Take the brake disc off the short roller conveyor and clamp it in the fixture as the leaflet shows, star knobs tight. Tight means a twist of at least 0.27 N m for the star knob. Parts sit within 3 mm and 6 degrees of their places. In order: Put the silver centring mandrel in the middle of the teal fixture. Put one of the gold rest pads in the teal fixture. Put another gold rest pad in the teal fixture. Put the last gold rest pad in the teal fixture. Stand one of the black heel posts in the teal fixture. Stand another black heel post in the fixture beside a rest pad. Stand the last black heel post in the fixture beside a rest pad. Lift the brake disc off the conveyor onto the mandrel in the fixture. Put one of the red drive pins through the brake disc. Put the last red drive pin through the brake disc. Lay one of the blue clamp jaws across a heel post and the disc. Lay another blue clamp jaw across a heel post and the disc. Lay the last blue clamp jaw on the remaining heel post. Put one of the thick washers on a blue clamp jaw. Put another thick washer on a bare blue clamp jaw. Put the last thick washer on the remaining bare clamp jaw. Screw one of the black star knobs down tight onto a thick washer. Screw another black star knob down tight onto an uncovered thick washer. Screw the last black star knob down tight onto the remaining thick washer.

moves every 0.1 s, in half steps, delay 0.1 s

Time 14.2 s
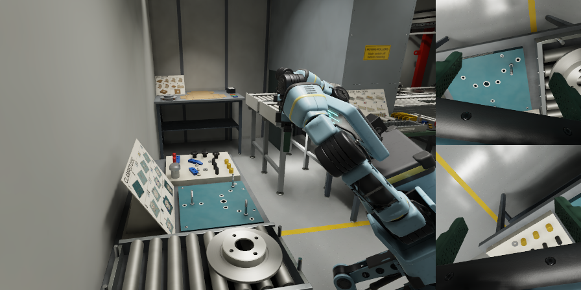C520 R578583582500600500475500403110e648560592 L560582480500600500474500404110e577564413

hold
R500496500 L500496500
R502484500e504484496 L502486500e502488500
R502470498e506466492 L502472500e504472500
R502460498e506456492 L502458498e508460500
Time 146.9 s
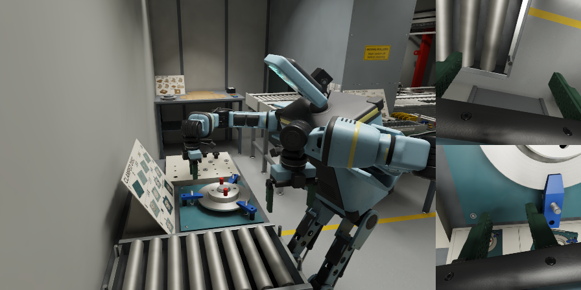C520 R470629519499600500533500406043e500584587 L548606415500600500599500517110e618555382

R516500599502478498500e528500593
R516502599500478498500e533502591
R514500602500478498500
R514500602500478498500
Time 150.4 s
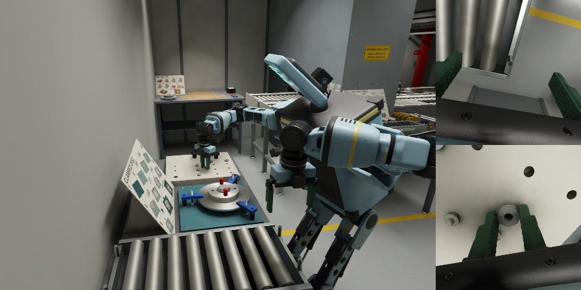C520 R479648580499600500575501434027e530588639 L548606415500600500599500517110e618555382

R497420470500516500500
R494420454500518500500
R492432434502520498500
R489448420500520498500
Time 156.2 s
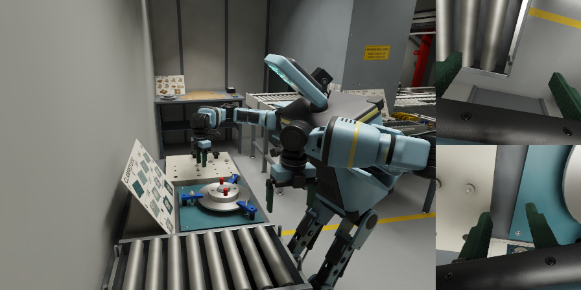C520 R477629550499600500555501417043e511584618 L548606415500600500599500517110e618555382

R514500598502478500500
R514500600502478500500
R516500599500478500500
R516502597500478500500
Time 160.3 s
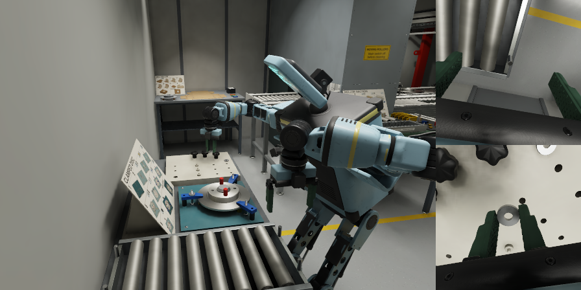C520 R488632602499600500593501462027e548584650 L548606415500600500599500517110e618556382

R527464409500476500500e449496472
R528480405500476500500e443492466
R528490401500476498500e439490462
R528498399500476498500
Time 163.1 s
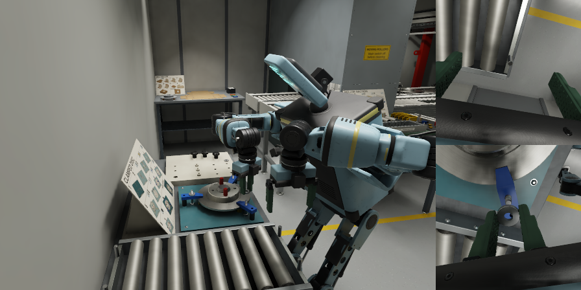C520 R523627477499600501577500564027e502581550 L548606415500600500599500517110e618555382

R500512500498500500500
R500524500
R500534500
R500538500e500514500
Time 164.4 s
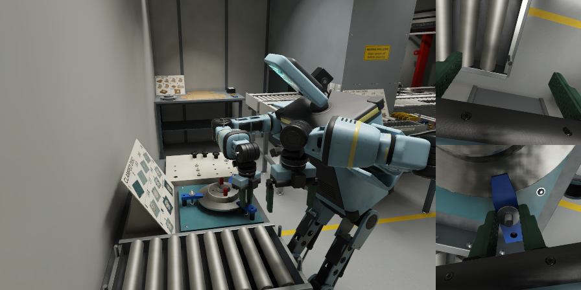C520 R523641477499600500577501564027e502588551 L548606415500600500599500517110e618555382

R500502500500502500513
hold
hold
hold
R500490500
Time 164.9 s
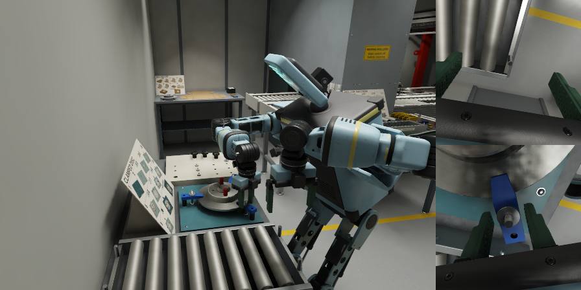C520 R523642477499600500578501563040e502588551 L548606415500600500599500517110e618555382

R500470500
R499458514500504500500
R496460540500512500503
R491470568500520500500
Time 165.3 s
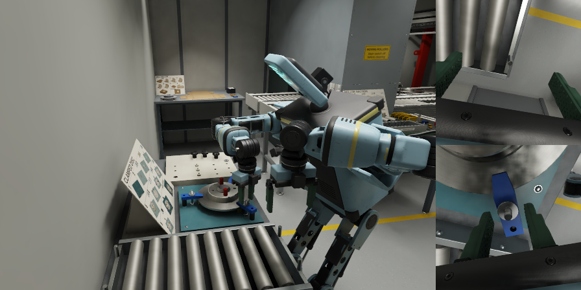C520 R523636478499600500578501562040e502586552 L548606415500600500599500517110e618555382

R489484590500526500500
R488494599500528500500e488492601
R488498601500528500500
R490498602500528500500
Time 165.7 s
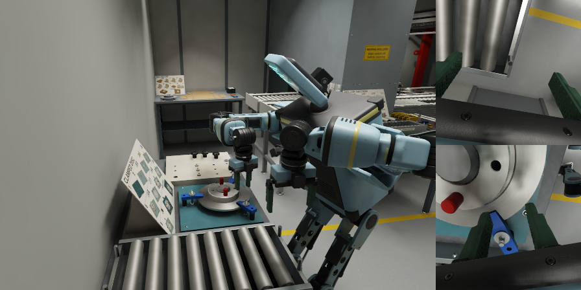C520 R521632496498600499588502547043e499583570 L548606415500600500599500517110e618555382

R490498600502528498500
R488502603502530498500
R488502603502530500500
R488500603500528500500e538498613
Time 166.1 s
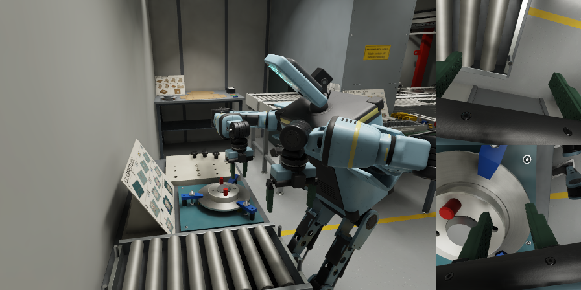C520 R518632519499600499596502526043e501584594 L548606415500600500599500517110e618555382

R490500600500528498500e548494610
R490500600502528498500
R488500601502528500500
R486500601500530500500
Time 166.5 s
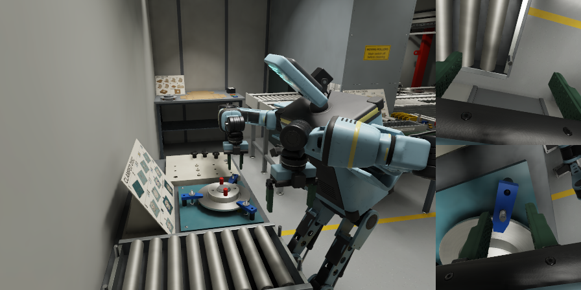C520 R516632542499600499600501505043e512584619 L548606415500600500599500517110e618555382

R484500601500530500500
R484502599502528500500
R486500601502528500500
R490500600500528500500
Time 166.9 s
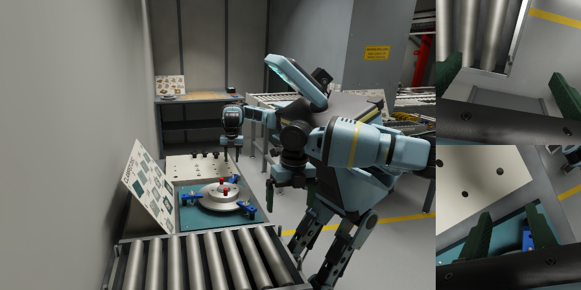C520 R513632564499600499598501482043e530584640 L548606415500600500599500517110e618555382

R494502600500528500500
R494504600502528500500
R490506600502528500500e589502535
R488516597500528500500e579504523
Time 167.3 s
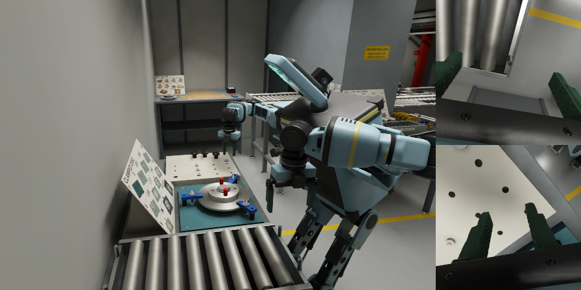C520 R511633587499600499592501461043e553583652 L548606415500600500599500517110e618555382

R489528592500528500500e575502519
R493540576502526500500
R494548554502522500500
R495544530500516500500
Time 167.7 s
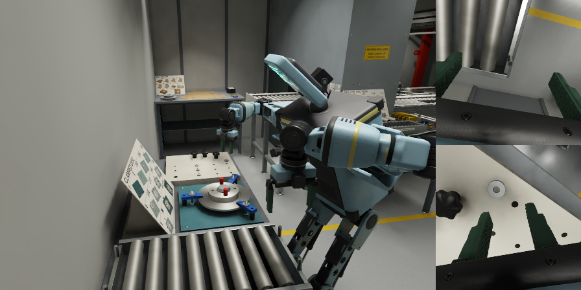C520 R509639607499600500582500443043e569584657 L548606415500600500599500517110e618555382

R499536514500512500500
R500522504
R502508500
hold
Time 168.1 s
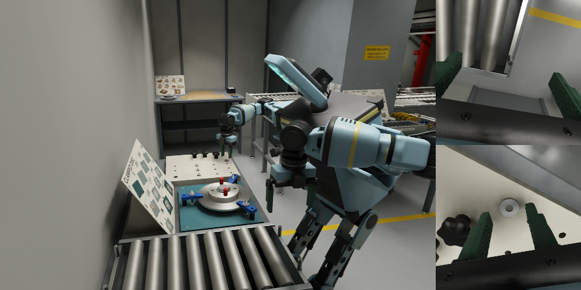C520 R509646611500600500576500435043e571583657 L548606415500600500599500517110e618555382

R500500500
hold
hold
R500512500502502500500
R500524498
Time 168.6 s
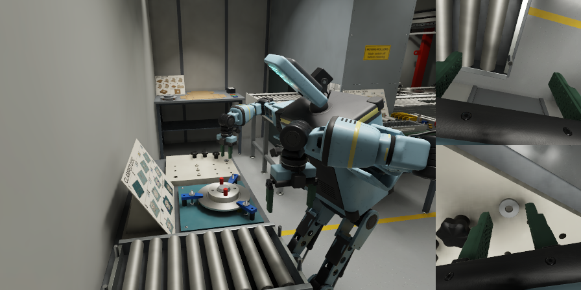C520 R509647611499600500576501435043e571583657 L548606415500600500599500517110e618555382

R500524498
R500516500
R500512500
R500508500
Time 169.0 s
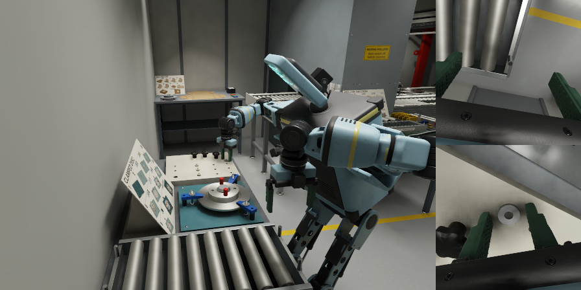C520 R509652611499600501576501435043e569583657 L548606415500600500599500517110e618555382

hold
R500502500500500500471
hold
hold
hold
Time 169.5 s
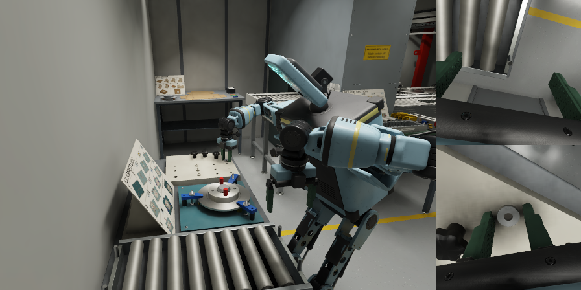C520 R509652611500600500576501435029e569582657 L548606415500600500599500517110e618555382

R500498500
R500484500
R500464498500498500500e504506500
R500442494500494500500e506508502
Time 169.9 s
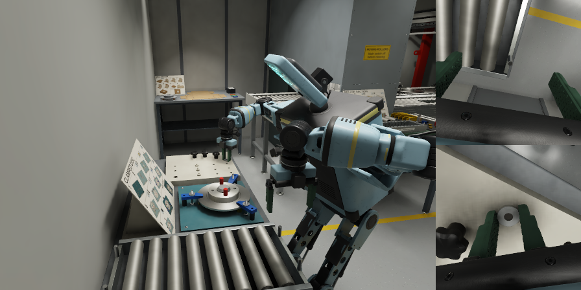C520 R509651611499600501576501435027e569582657 L548606415500600500599500517110e618555382

R499426486500492500500e498504500
R503420470500490498500e480502497
R504420450500490498500e458502492
R503432430500490500500e439500486
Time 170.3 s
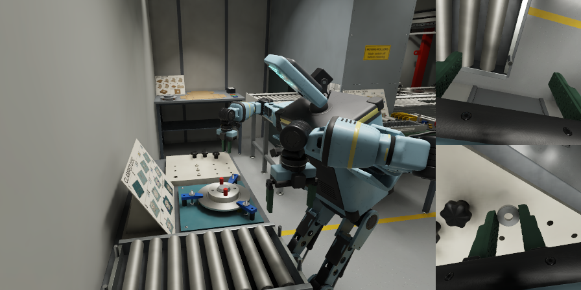C520 R509636607499600500579501439027e568584657 L548606415500600500599500517110e618555382

R505452414500488500500
R506470404500488498500
R506482400500490498500
R508494400500490500500
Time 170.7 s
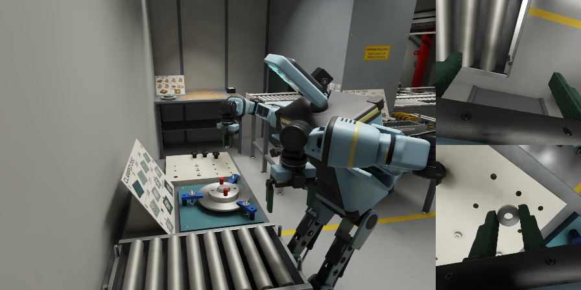C520 R510624589499600501584501446027e552583652 L548606415500600500599500517110e618555382

R508498398500488500500
R508500398498488500500
R506500398498488500500e409492423
R506502396498488500500
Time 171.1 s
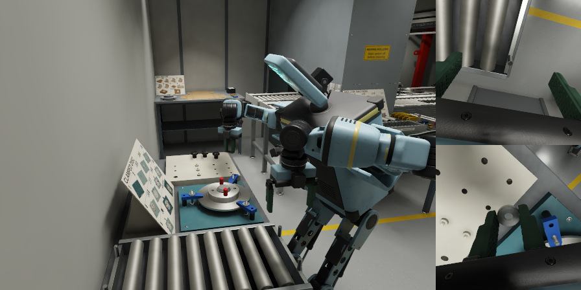C520 R512623566499600501588501453027e530583639 L548606415500600500599500517110e618555382

R508502398498490500500
R509506408500490500500
R505508418500490500500
R504514442498494500500
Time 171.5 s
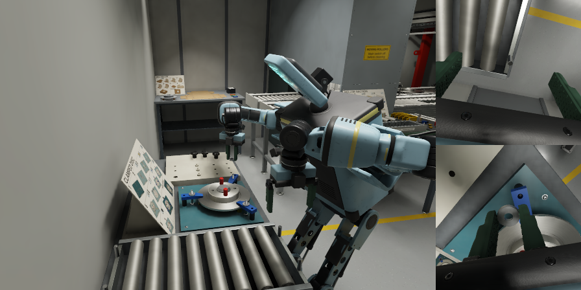C520 R513623544499600501592501461027e512582619 L548606415500600500599500517110e618555382

R503518466498496500500
R501516486
R500512496
R500508500
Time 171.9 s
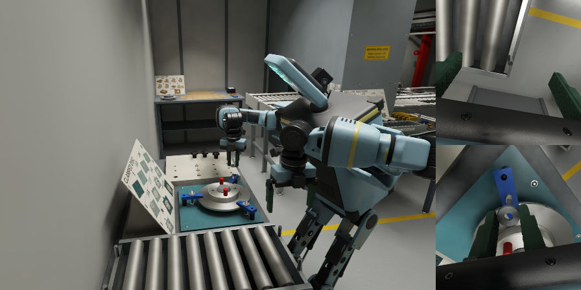C520 R514627535499600500593501464027e507583611 L548606415500600500599500517110e618555382

hold
hold
hold
R500510500
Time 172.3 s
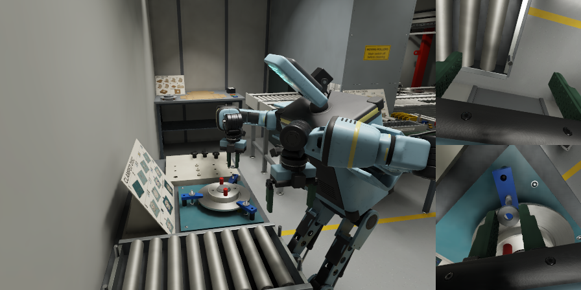C520 R514628535499600500593501464027e507584611 L548606415500600500599500517110e618555382

R500524500
R500534500500498500500e502508504
R500536500
R502538500
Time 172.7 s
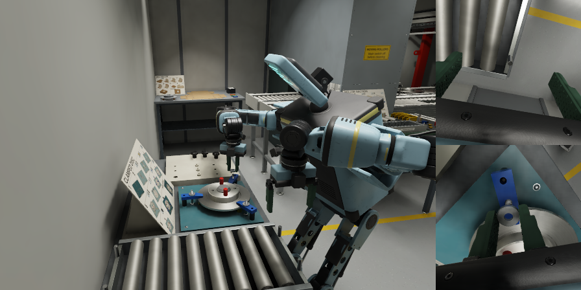C520 R514633535499600500594501465027e507585611 L548606415500600500599500517110e618555382

R502538502
R498528500
R498518500
R500512500
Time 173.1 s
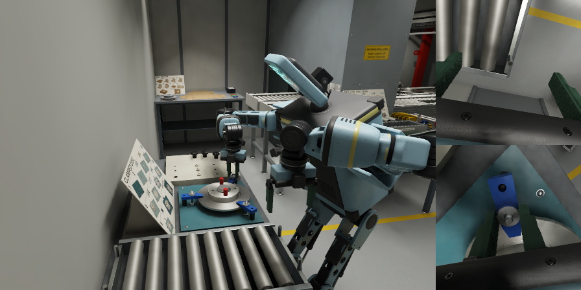C520 R514640535499600500594501465027e508589612 L548606415500600500599500517110e618555382

R502508500
R500504500
hold
hold
R500504500500500500514
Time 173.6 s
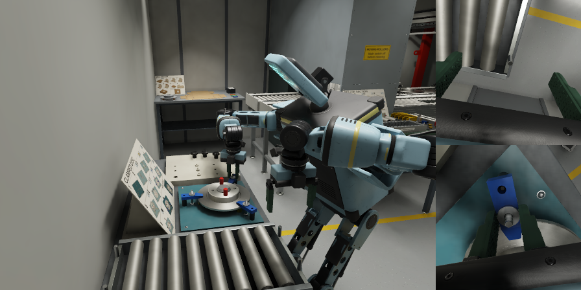C520 R514641535499600500594501465027e508590612 L548606415500600500599500517110e618555382

hold
hold
hold
R500488500
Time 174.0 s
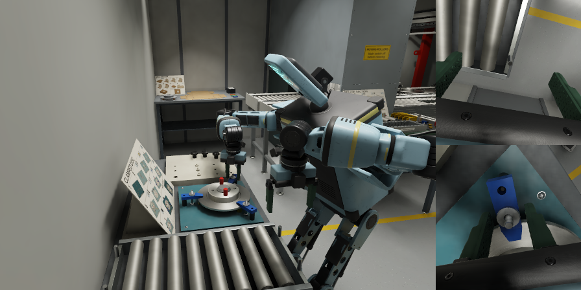C520 R514642535499600500594501465041e508590612 L548606415500600500599500517110e618555382

R500470500
R496460512500498500516
R493460532500490500500
R486470557500484500500
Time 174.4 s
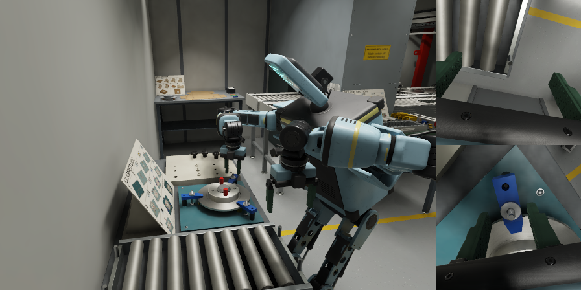C520 R513635537499600500594501467053e508588613 L548606415500600500599500517110e618555382

R481484581500478500500
R477492593500474500500
R478496595500474500500
R477498593502474500500
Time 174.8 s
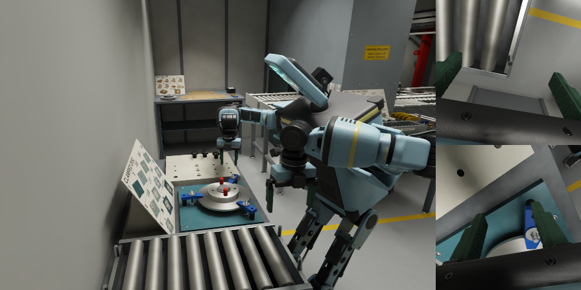C520 R508632558499600500599501486057e523585633 L548606415500600500599500517110e618555382

R478500595502474500500
R478500595500474500500
R478500595500474500500
R477502593502474500500
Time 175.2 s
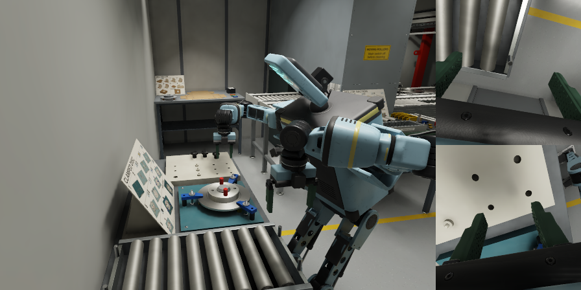C520 R504632576499600500600501504057e536584644 L548606415500600500599500517110e618555382

R476500595502474500500
R476500595500474500500e561500530
R478502595500474500500e557504524
R477506593502474502500
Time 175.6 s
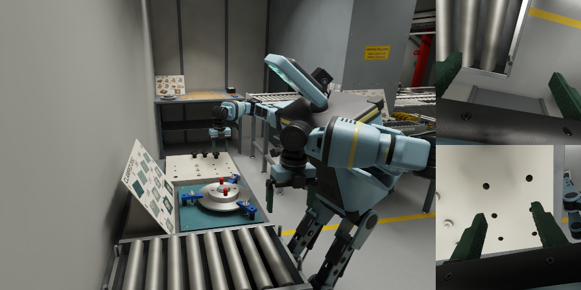C520 R499632597500600500597500523057e551583652 L548606415500600500599500517110e618555382

R477508591502474502500
R481514581500476500500
R484518565500480500500
R488522546502486500500
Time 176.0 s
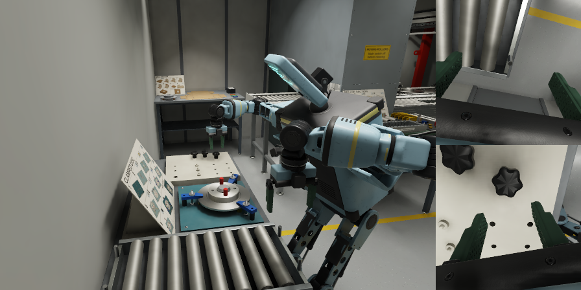C520 R495635616500600500591500541057e561583655 L548606415500600500599500517110e618555382

R493522526502490500500
R496518512500494500500
hold
hold
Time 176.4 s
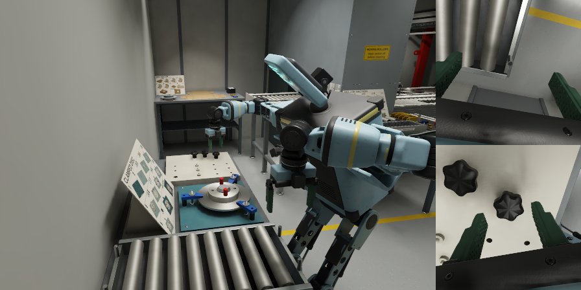C520 R493639622500600500588500547057e562582655 L548606415500600500599500517110e618555382

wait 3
R500500498
hold
R500500498
hold
hold
